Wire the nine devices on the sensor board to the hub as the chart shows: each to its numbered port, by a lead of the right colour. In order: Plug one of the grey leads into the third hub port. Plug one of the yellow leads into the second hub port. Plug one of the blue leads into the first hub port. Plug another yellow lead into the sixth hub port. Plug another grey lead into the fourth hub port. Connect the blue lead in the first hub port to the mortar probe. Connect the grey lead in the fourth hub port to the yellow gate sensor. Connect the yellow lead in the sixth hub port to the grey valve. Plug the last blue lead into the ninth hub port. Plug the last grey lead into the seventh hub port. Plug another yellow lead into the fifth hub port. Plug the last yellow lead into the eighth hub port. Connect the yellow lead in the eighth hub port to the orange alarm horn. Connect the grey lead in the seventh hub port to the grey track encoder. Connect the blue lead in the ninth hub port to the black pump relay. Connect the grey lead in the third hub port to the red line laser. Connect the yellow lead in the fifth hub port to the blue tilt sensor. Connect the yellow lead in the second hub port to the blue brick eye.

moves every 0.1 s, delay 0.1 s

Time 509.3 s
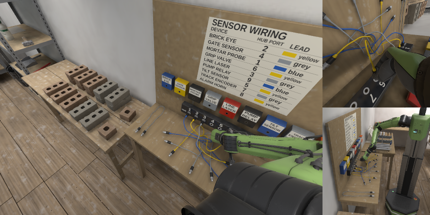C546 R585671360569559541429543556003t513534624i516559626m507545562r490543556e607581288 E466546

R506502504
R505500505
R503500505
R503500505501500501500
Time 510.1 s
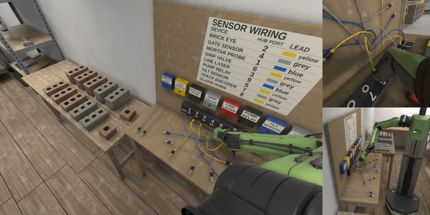C546 R589671364568559543428543554003t514534624i516559626m507545562r490543556e607580290 E466546

R502500502t504528488i505472487
Rt504531486i503469484
Rt505534484i504466482
Rt506537482i506463479
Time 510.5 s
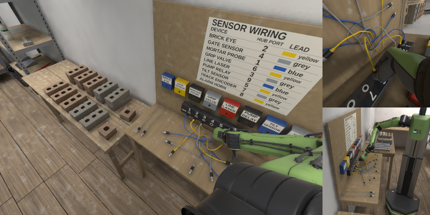C546 R589671364568559543428543554002t513535624i517558626m507545562r490543556e607580290 E466546

Ri507463479
hold
hold
hold
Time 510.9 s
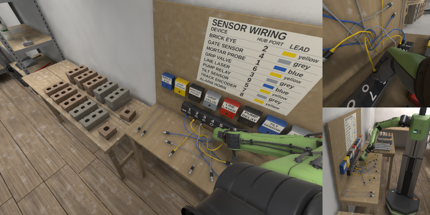C546 R589671364568559543428543554002t513535624i516558626m507545562r490543556e607580290 E466546

hold
hold
hold
hold
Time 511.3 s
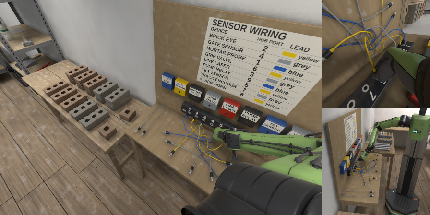C546 R589671364568559543428543554002t513535624i516558626m507545562r490543556e607580290 E466546

hold
Rt508537482i507464480
hold
R503500503t508538481i507463479
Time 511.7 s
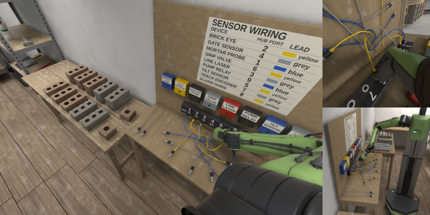C546 R589671364568559543428543554002t513535624i516558626m507545562r490543556e607580290 E466546

R505501505
R508501506501500500500
R510501508
R512501509
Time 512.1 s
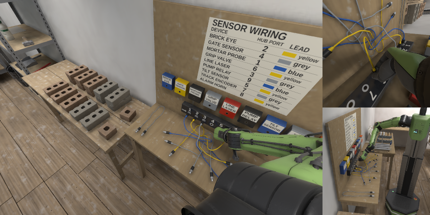C545 R590671365567560544427542554002t514535624i517558626m507545562r490543556e608580290 E466546

R512502509500500500500
R513502508t505537481i507461477
hold
R510502507
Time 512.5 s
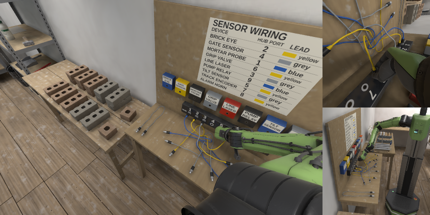C545 R592671366566560545426541554001t515536624i517559627m507545562r490543556e608580291 E466546

R505502504
R501502502
R499502500
R499501499
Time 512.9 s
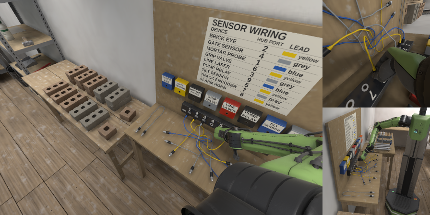C546 R590671365567560544427542554002t514535624i516559626m507545562r490543556e607580290 E466546

hold
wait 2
Rt503520493i503479492
Rt501500500i500499500
R499500500t500499500i500501500
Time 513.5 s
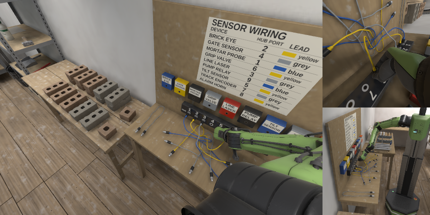C546 R590671365567560544427542555002t513535624i516559626m507545562r490543556e607580290 E466546

Rt500498500i500503500
Rt500498499i500503499
R500500500t501494499i500508499m500500502r500499502
Rt502491499m500497504r500499505
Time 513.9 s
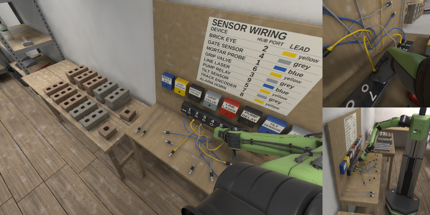C546 R590672365567560544427542554008t513531624i516562626m507545563r490543556e607581290 E466546

Rt502494500m500499505r500499505
Rt501498501i499501500m500498508r500499505
Rm500500506r500499505
R496497497500500499500m500500503r500499504
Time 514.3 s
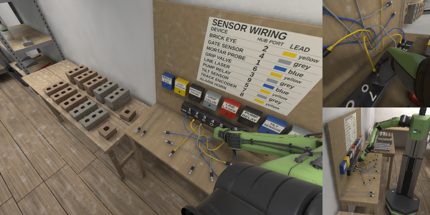C546 R590672365567560544427542554016t515524624i515569626m507543570r490542562e607581289 E466546

R489491492499501499500t500501500m500500502r500499503
R481489486498502502500m499500502
R473491479497503506500
R469495473496505510500
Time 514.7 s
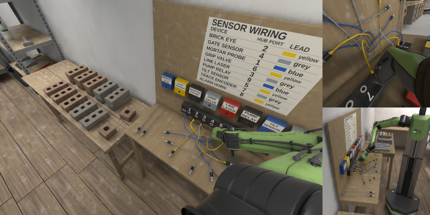C546 R585669362567561542428542555015t515525625i515568626m507543573r490541566e607577292 E466546

R469499471495506514500m500501501
R471503472494506516500
R473505473494505516500
R480504480495503512500
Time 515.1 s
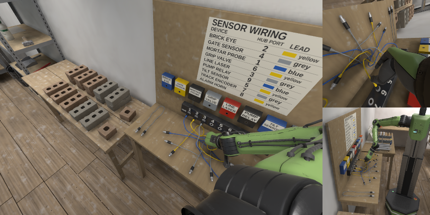C546 R572669349557575533425532558015t515526624i515568626m506543574r490540566e608571295 E466546

R491502490497501506500
hold
R500500500
hold
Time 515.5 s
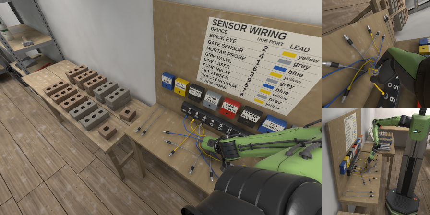C546 R566670344550582527424526559015t515526624i515568626m506543574r490540566e608570295 E466546

hold
hold
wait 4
R495502500499500504500
R491505499498500509500
